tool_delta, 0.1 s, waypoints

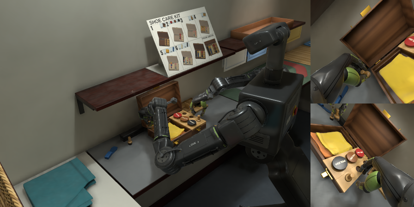R 192 841 1385, -4 100 1, -90 -4 44, 28, tips 15 25 125, 23 69 125, 6 69 125, -10 41 66, -21 39 59. L -82 802 1252, -8 98 15, 53 17 -83, 5, tips 15 -36 124, 24 -57 125, 6 -54 125, -10 -43 56, -22 -42 51. Base. Camera 913, -3 48 88, 100 6 0

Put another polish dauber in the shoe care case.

R474505499495500485499t500500500i500500500m500500500r500500500l500500500 L510499499500500500495t501489497i498506498m500503499r501501501l500500500 B500500500
